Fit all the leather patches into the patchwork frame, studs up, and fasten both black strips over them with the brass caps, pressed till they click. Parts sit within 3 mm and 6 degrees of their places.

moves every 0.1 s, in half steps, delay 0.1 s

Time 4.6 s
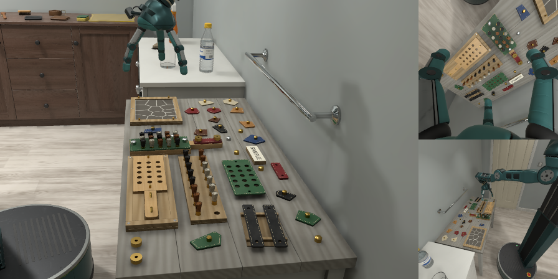C526 R469571511500600500588500547148t500416653i573542653m427542653e424498541

hold
Rt500506500i495497500m505497500
R500504500t500512500i490494500m510494500e496514502
Ri490494500m510494500e494518502
Rt500509500i491495500m509495500
Rt500506500i491495500m509495500
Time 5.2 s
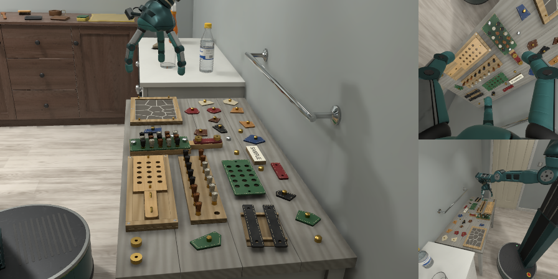C526 R469572511500600500588500547131t500426653i564537653m436537653e423500541

Rt500505500i491495500m509495500
Rt500505500i491495500m509495500
Rt500507500i491495500m509495500
Rt500508500i490495500m510495500
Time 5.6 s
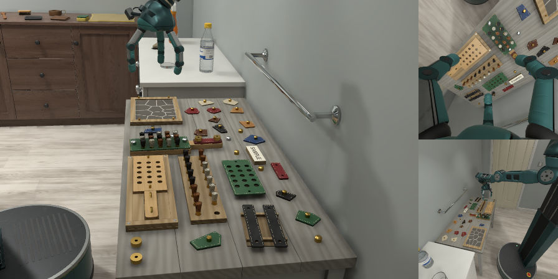C526 R469572511500600500588500547111t500433653i554531653m446531653e423500541

Rt500508500i490494500m510494500
R500500502t500508500i490494500m510494500
R502504506498500500500t500508500i490494500m510494500
R509510514494502498500t500508500i490494500m510494500
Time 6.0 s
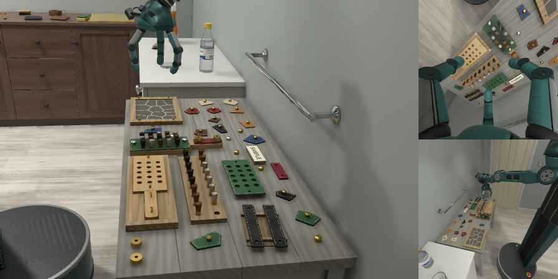C526 R469572511500600500588500547088t500443653i543525653m457525653e423500541

R515518521490504497500t500508500i489494500m511494500
R520524531486504493500t500511500i489494500m511494500e504534532
R522530541481506491500t500512500i489494500m511494500e500546542
R525534553477508489500t500512500i489493500m511493500e499548552
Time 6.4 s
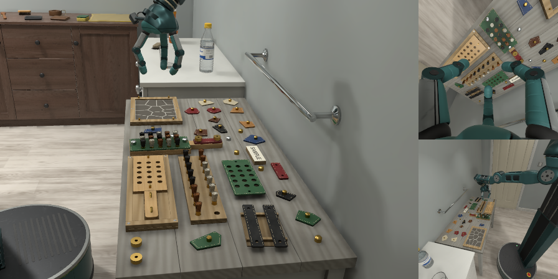C526 R472575515503600493589500545063t500453653i531518653m469518653e424503545

R527536561473508485500t500513500i495497500m505497500
R528538571471508482500t500513499i494497499m506497499
R522540579469510478500t500513499
R517540587469510474500t500506498i489493496m511493496
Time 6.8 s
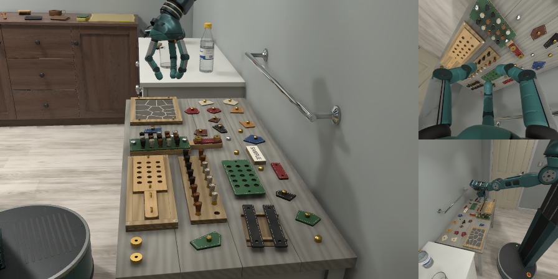C526 R477583527512596474592499540038t500469653i522513653m478513653e422515558

R507538592466510470500t500501500i499499500m501499500
R497534598466512464500t500501500i498499500m502499500
R485528603468512460500t500511496i490494494m511494494
R474522606469512454500t500501501i503501501m498501501
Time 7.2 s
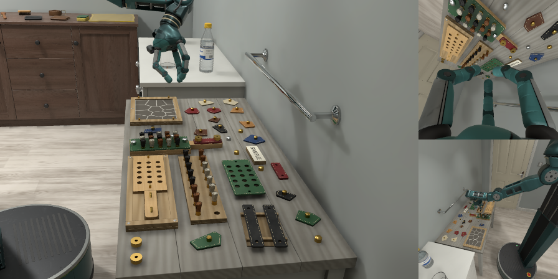C526 R480590546529582450593488534026t500475652i517510652m483510652e415529575

R460518606473512449500t500501500i500500499m500500499
R444518611481510445500t500496503i508505504m492505504
R432518614493510442500t500499501
R420522614509510443500
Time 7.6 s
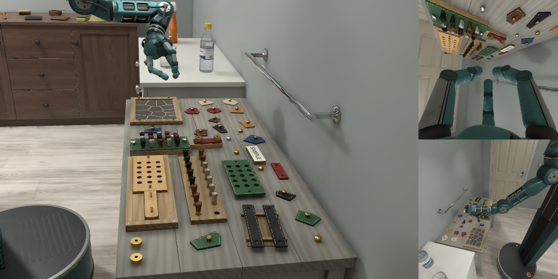C526 R472594569549556434587461531022t500478652i516509651m484509651e398544589

R410530617525510447500
R398542622542512454500
R387550626556514465500
R375554629567516478500
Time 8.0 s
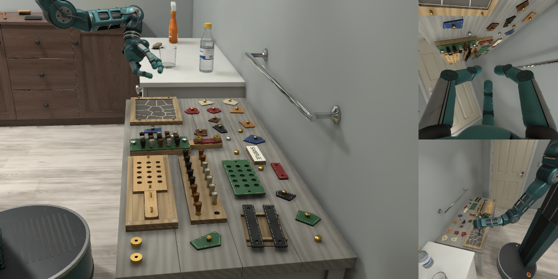C526 R454600594563545437567427515028t500477653i519511653m481511653e377556593

R363554627572516492500
R352548620570516506500
R343536606567516516500
R341524591561516525500
